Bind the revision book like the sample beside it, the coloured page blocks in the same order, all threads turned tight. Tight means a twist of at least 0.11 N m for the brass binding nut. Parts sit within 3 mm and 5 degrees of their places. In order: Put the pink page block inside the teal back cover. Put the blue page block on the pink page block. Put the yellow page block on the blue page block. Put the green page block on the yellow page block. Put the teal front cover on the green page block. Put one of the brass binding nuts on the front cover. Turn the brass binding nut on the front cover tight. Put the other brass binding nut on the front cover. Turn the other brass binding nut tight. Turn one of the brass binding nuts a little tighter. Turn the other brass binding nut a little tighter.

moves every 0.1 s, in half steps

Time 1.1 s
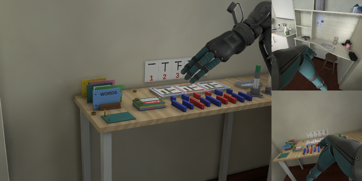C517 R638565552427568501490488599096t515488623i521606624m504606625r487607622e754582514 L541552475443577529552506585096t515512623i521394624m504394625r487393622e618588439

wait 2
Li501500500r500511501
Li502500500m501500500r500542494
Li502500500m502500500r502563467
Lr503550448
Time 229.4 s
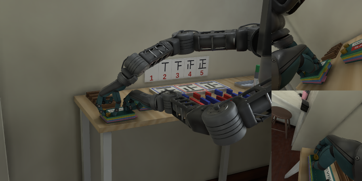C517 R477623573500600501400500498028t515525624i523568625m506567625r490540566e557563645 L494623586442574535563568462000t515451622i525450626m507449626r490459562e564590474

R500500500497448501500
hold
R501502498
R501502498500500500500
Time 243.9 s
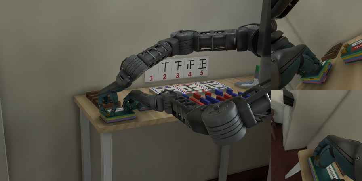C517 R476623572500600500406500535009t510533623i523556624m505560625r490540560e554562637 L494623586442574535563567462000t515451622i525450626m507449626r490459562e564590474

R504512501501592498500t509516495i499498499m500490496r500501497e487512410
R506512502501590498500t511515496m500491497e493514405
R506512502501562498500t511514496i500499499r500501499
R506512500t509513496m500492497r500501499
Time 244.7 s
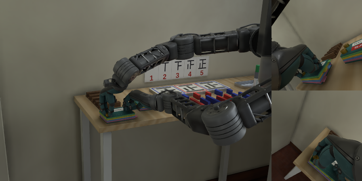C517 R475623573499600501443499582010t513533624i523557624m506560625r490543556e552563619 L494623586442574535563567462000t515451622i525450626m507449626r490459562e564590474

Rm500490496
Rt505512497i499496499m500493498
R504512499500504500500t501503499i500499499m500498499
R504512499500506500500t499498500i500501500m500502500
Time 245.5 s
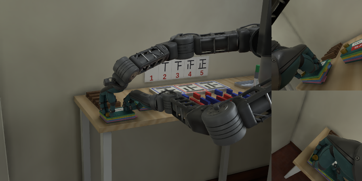C517 R476622573500600500441500581027t513526624i523567625m506568625r490542559e552563619 L494623586442574535563567462000t515451622i525450626m507449627r490459562e564590474

R491476520499448502500i500506501m501504501r500499505
R486484531500424500500i500501500m500500501r500499505e512482600
R483492539500408500500m500499500r500499505e520484609
R485496541500400500500i500498500e528492608
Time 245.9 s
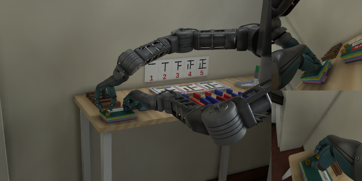C517 R472619580500600501406500535030t514524624i523570625m506569625r490541565e554560638 L494623586442574535563567462000t515451622i525450626m507449626r490459562e564590474

R485496541499398502500e532496596
R484494537499406502500e531490575
R487494527499430502500e519494544
R490496518497454501500e510498522
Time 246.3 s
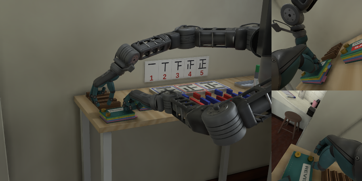C517 R469618587500600501403500475030t514524624i523569625m506569625r490541566e560558653 L494623586442574535563567462000t515451622i525450626m507449626r490459562e564590474

R496502507497478501500e505504510
hold
hold
hold
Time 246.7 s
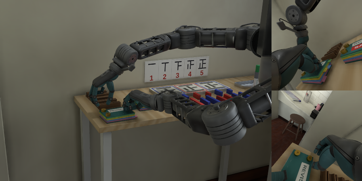C517 R469618587499600500405499469030t514524624i523569625m506569625r490541566e561559655 L494623586442574535563567462000t515451622i525450626m507449626r490459562e564590474

R507508490t501500500m500499500
R511518478501500498500t501506499i500497499m500497499r500500499
R511522480t501502501i500499500m500499500r500500501
R505520491t501506499i500496499m500497499r500500499
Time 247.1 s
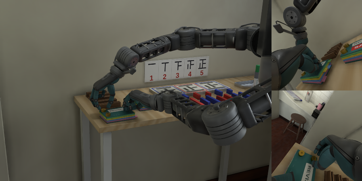C517 R470621584500600500405500469025t515527624i523567625m506568625r490541566e560560653 L494623586442574535563567462000t515451622i525450626m507449626r490459562e564590474

R503516497t500498500i500501500m500501500r500500501
R503510499t500498500
Rm500501501
hold
hold
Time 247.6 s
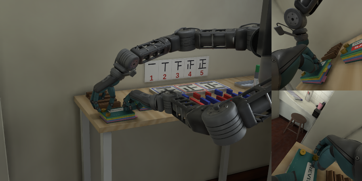C517 R471623584500600500405500469027t515526624i523568625m506568625r490541566e560561653 L494623586442574535563567462000t515451622i525450626m507449626r490459562e564590474

hold
R500502500500502500500t500504501i500492501m500495500
R500502500500506500500
R503502499500508500500t500505500i500495500m500495500
R503502499500506500500t500505500i500497500m500496500
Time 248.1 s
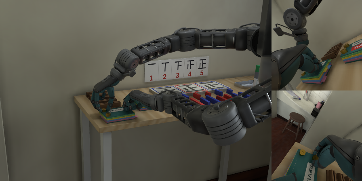C517 R471623584500600500404500473017t515530625i523561626m506563625r490541566e560561653 L494623586442574535563567462000t515451622i525450626m507449626r490459562e564590474

R502500501500506500500t500507498i500496499m500497499r500500499
R502500501500508500500t501515495i499491497m499493497r500500497
R502502501500508500500t502522492i498488496m499490495
R501500498500512500500t501518493i498490496m500492496r500500497
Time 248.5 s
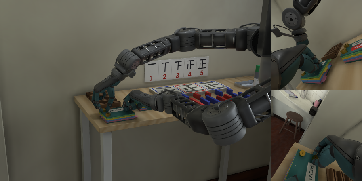C517 R471623584500600500402500478011t516534624i524559625m506560624r490541564e560561653 L494623586442574535563567462000t515451622i525450626m507449627r490459562e564590474

R501500498500540500500t501517494m500493497r500500497
R503502499501570498500t501515495m500494498r500500497e481492460
R503502499499586497500t503515495i498491497r500500497
R502502501498590499500t505514496i499492498r500501497
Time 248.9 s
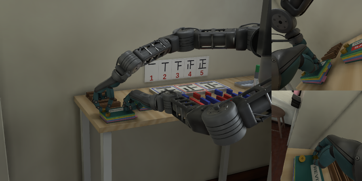C517 R471623584500600500402500522010t512534624i524558625m506560625r490541560e557560646 L494623586442574535563567462000t515451622i525450626m507449626r490459562e564590474

R502502501500590500500t506513496i499493498
R503502499501588498500t506511497r500501497e478504411
R503502499501588498500t506509497i498494498m500495498
R503502499501582498500t507508498i498495498m500496498r500501498
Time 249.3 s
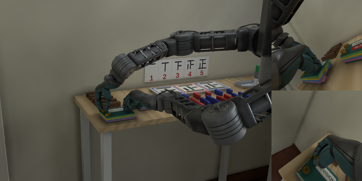C517 R470623584500600500437500577011t512534624i524557625m506561625r490542557e552562628 L494623586442574535563567462000t515451622i525450626m507449627r490459562e564590474

R504504499501552498500t506507498i498496498m500496498
R506504500501520498500m500493497
Rt500507498i499495499m499490496
Rt500511497i498493498m499488495
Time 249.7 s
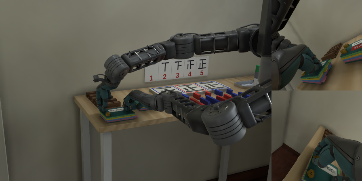C517 R470623584500600500457500590009t517536623i524557625m506563626r490543556e552563619 L495623586442574535563567462000t515452622i525450626m507449626r490459562e564590474

Rt500512496
Rt500508498i499496498m500492497
R506504500500494500500t500501499i500499499m500498499
R506502500500490500500t500498500i500502500m500502500
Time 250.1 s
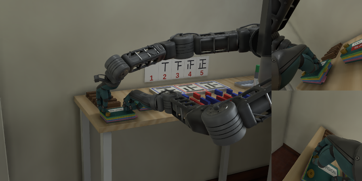C517 R470623584499600500455499589010t517535623i524557625m506564626r490543556e552563619 L495623586442574535563567462000t515452622i525450626m507449626r490459562e564590474

R506500500500488500500t500496500i500504500m500504500
R504500501501488498500t500493500i500508500m500506500r500500501
R503500503501490498500t499493501i500510500r500499505
R502500501498480499500i499509500m500501500
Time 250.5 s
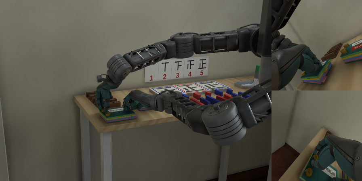C517 R471623584500600501448500585025t517528624i524567625m506570626r490542559e552563622 L495623586442574535563567462000t515451622i525450626m507449626r490459562e564590474

R501500498499452502500t498497501i499503500r500499505e504488558
R499500502500424500500r500499505
R501500503500410500500t499499500r500499505
R502500501500406500500e525492592
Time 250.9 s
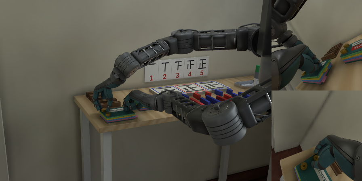C517 R470623584500600501410500545027t515526624i523568625m506568626r490541565e554561637 L495623586442574535563567462000t515451622i525450626m507449626r490459562e564590474

R503500499499404502500
R502500501499406502500
R502502501499412502500e521500551
R500502500497418501500e514490534
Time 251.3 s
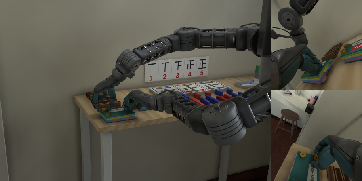C517 R471623584500600501402500479028t515526624i523568625m506568626r490541566e559560651 L495623586442574535563567462000t515451622i525450626m507449626r490459562e564590474

R498500499497446501500
hold
R501500498500496500500
hold
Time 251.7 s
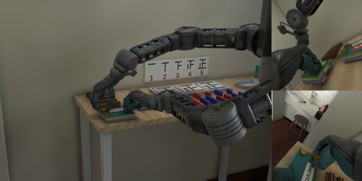C517 R471623584499600500407500462028t515526624i523568625m506568626r490541566e560559654 L495623586442574535563567462000t515451622i525450626m507449626r490459562e564590474

hold
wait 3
R503500499
hold
hold
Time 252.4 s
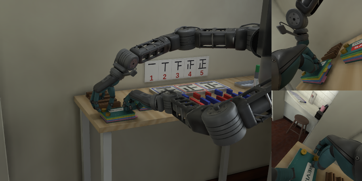C517 R471623584500600500407500463028t515526624i523568625m506568626r490541566e560559654 L495623586442574535563567462000t515451622i525450626m507449626r490459562e564590474

R502502501500502500500t500503500i500498500m500496500
R504502501500506500500t500505500i500496500m500494500
R504502501500508500500
R502502501498508499500t500504500i500496500m500495499
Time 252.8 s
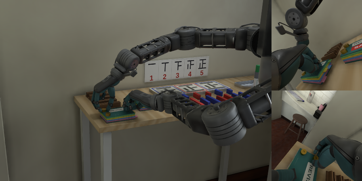C517 R471623584499600500406499467018t515530624i523564625m506563626r490541566e560559654 L495623586442574535563567462000t515451622i525450626m507449626r490459562e564590474

R503502499501506498500t500504500i500496500
R503500499501506498500t500501500i500496500
R503500499500506500500t500504499i500499500m500497499
R503500499500512500500t501514495i499496498m500493497r500500498
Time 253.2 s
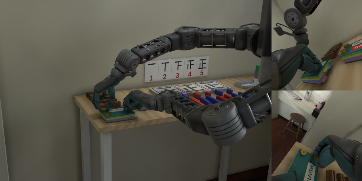C517 R471623584500600500404500472014t515532624i523561625m506562625r490541566e560559653 L495623586442574535563567462000t515451622i525450626m507449626r490459562e564590474

R503502499500540500500t502522492i499492497m500489495r500500497
R503502499499572497500t503522491i499492497m500487494r500500497
R501502498499586497500t504522492i499492498m499486494r500500497e480494452
R501502498500590500500m499485494r500500497
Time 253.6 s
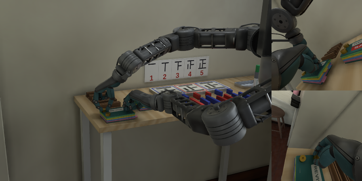C517 R471623584501600499401501514010t511535623i524558624m507562625r490541562e557559647 L495623586442574535563567462000t515451622i525450626m507449626r490459562e564590474

R501502498502590501500t508522492m499484493r500500497
R502504501501590498500t506518493i499497498m499486494r500500497
R503506503501590498500t503513495i500501499m499487494r500501497e480508405
R507510504501584496500t500507497m499489495
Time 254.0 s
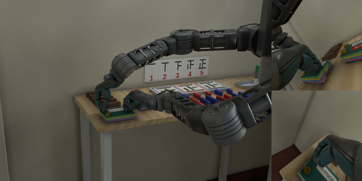C517 R470622584499600500437500578003t517541622i523554622m506564626r490541558e553560630 L495623586442574535563567462000t515452622i525450626m507449626r490459562e564590474

R510510503501554496500t500506498i500502501r500501498
R508510501501520498500t500508497i499499500r500501498
Rt501510496i499497499m499487495
Rr500501499
Rt501508497m500490496
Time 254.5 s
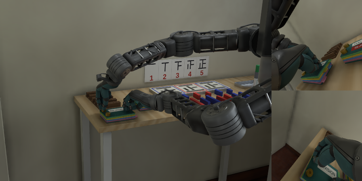C517 R470622584499600500450500587003t516541622i523555623m506563626r490543556e552561622 L494623586442574535563567462000t515452622i525450626m507449626r490459562e564590474

R508506501501496498500t500503499i500499500m500497499
R508504501501492498500t500499500i500501500m500501500r500499501
R508502501501490498500t500496500i500503500m500503500
R506502502501490498500t499494500i500505500m500505499
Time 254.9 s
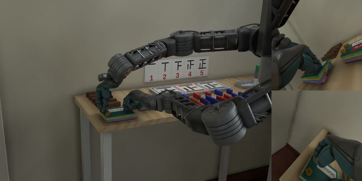C517 R471622584499600500446499584008t516539622i524558623m506566626r490542556e552560624 L494623586442574535563567462000t515451622i525450626m507449626r490459562e564590474

R504502501501490498500t499489502i500509501r500499504
R504502501501484498500t499490502i500511502m500502499r500499505
R502502501500458500500t500492502i500512502m500499500r500498506
R502500501500428500500t500495501i500503501r500499506e511486577
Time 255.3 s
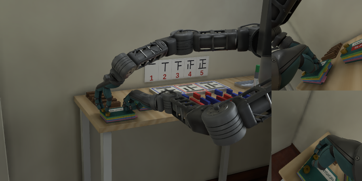C517 R471622584499600500428499569027t515528624i523571625m506569625r490540562e552560629 L494623586442574535563567462000t515451622i525450626m507449626r490459562e564590474

R501500503500412500500i500498501
R502500501500406500500i500497500
R503500499500404500500e524496575
R502500501500404500500
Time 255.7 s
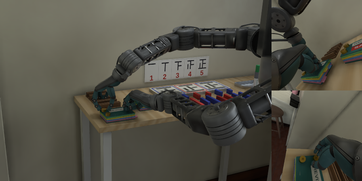C517 R471622584500600501400500507027t515526624i523568625m506568625r490540566e557558647 L494623586442574535563567462000t515451622i525450626m507449626r490459562e564590474

R502502501497412501500
R500508500497420501500e517500533
R498506499499440502500e510498516
R497500501499472502500
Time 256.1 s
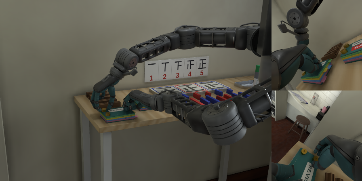C517 R471623584500600501410500457027t515526624i523568625m506568625r490540566e560558654 L494623586442574535563567462000t515452622i525450626m507449626r490459562e564590474

hold
hold
hold
R503502499500502500500t500503501i500496501m500495500
R503504499500504500500
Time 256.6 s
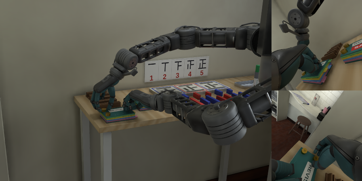C517 R471623584500600500410500457023t515528625i524566626m506565626r490540566e560559654 L494623586442574535563567462000t515451622i525450626m507449626r490459562e564590474

R503504499500506500500t500504500i500495500m500494500
R503502499500508500500t500506500i500494500m500495500
R503502499500508500500t500505499i500496499m500498499
R502502501498508499500t501512497i499494498m500495498r500501498
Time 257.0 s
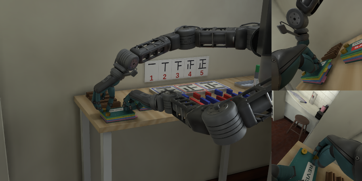C517 R471623584499600500408500462015t515531625i524560626m506562626r490540566e560559654 L494623586442574535563567462000t515451622i525450626m507449626r490459562e564590474

R502502501500506500500t502517494i499493497m499492496r500500497
R502502501501512498500t502515495r500500497
R503502499501540498500t501515495i499495498m499491496r500500497e494506487
R503504499501570498500t502516494i499494498m500490495r500500497
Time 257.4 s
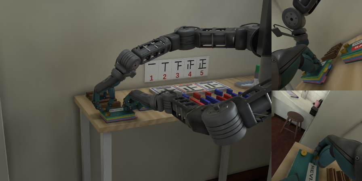C517 R471624584500600500401500483011t513534624i523557624m506563625r490540561e560559653 L494623586442574535563568462000t515451622i525450626m507449626r490459562e564590474

R503506499498586499500t503517494i499493498m500488495r500500497
R503506499500590500500i499495499r500501497
R503508499501590498500t507517494r500501497
R504510501501590498500t505514495m499489496
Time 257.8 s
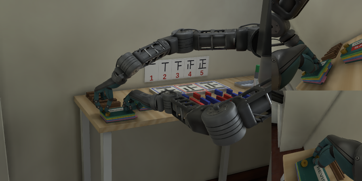C517 R470623584499600499412499547007t516537623i522553623m507564626r490541558e555561642 L494623586442574535563567462000t515452622i525450626m507449626r490459562e564590474

R505510504499592496500t502507498i500502500m499491497r500501498e482510412
R510510503499586496500t498503499e486506412
R512510502501554496500i500501500r500501499
Ri500498500m499489496
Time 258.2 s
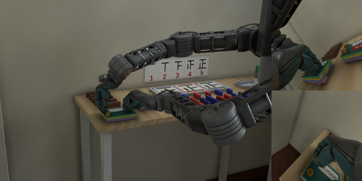C517 R470623584499600500443499582006t516539622i522555623m507565626r490542556e552562625 L494623586442574535563567462000t515452622i525450626m507449626r490459562e564590474

Rt499505498
Ri500498499m499488495
Rt500504499m499491497
R513512500499504497500t500501500i500501500m500497499
R511512499499506497500t500499500i500503501m500501500
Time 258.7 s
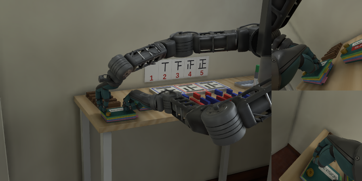C517 R470623584498600500445499583005t516538623i522552623m507565626r490543556e552562625 L494623586442574535563567462000t515452622i525450626m507449626r490459562e564590474

Rt500497500i500505501m500503500
R510508501t500495500i500506501m499505500
R510494501501494498500t499490501i501511501m499506500r500498504
R509480499501482498500t499491501i501511501m499506500r500499505
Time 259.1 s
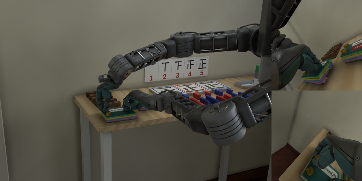C517 R471623584499600500445499583018t516533623i523561624m507570625r490542557e552562625 L494623586442574535563567462000t515451622i525450626m507449626r490459562e564590474

R506478494501460498500t499493501i501510501m500501500r500500506
R505484491500440500500t499496501i500504501m500497500r500499506
R508492488500424500500e514484574
R511496487500414500500i500499500r500499503
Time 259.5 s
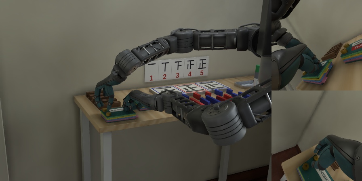C517 R472619582499600501416499554029t515525624i523569625m506570625r490540565e554559637 L494623586442574535563568462000t515451622i525450626m507449626r490459562e564590474

R509498484500410500500
R509498484500408500500
R509498486498410499500e520498550
R508498488497416501500e517500539
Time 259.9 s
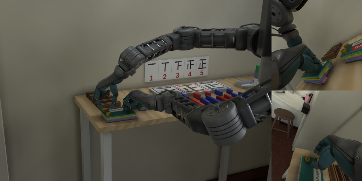C517 R474619579500600501401500490029t515525624i524569625m506569625r490540566e558558650 L494623586442574535563567462000t515451622i525450626m507449626r490459562e564590474

R506498489499434502500e508504520
R504500493500458500500e505502510
R501500496498480499500
hold
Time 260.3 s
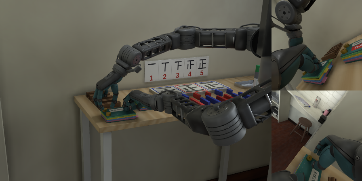C517 R474618577500600500410500456029t515525624i524569625m506569625r490540566e560559653 L494623586442574535563568462000t515451622i525450626m507449626r490459562e564590474

hold
R503502499500500500500
R503502497t500501500
R511510487i500499500m500499500
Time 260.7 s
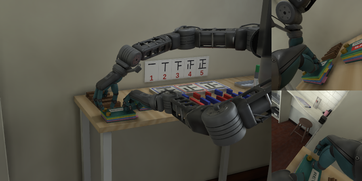C517 R475618577500600500410500456028t515526624i524568625m506569625r490540566e560559653 L494623586442574535563567462000t515451622i525450626m507449626r490459562e564590474

R516520478
R512524483
R506520494
R503516499
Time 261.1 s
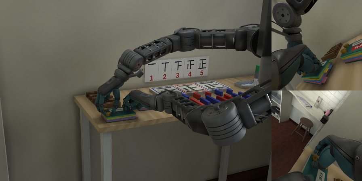C517 R476623574500600500410500456027t515526624i524568625m506568625r490540566e559561652 L494623586442574535563567462000t515451622i525450626m507449626r490459562e564590474

R503510499
hold
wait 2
R503502499500502500500t500504500i500496500m500495500
R503502499500506500500
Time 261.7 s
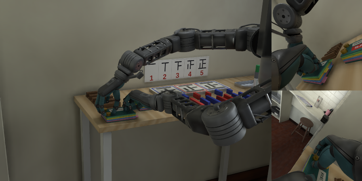C517 R476623574499600500410500456025t515527624i524567625m506567625r490540566e559561652 L494623586442574535563567462000t515451622i525450626m507449626r490459562e564590474

R503502499501508498500t500504500i500496500m500495500
R502502501500506500500t500504500i500496500m500495500
R500502500500506500500t500504500i500496500
R502502501500508500500t500504499i500499500m500498499
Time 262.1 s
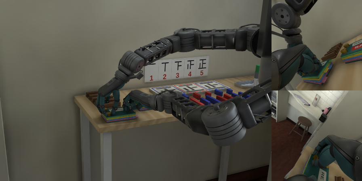C517 R476623574500600500408500461016t515531625i524561625m506561626r490540566e559561651 L494623586442574535563567462000t515451622i525450626m507449626r490459562e564590474

R503502499500508500500t501513496i499496498m500494497r500500498
R503502499500512500500t502522492i498492497m499490495r500500497
R503502499501540498500t502521492i499491497r500500497
R503502499499570497500t502521492i499491497m499489495r500500497
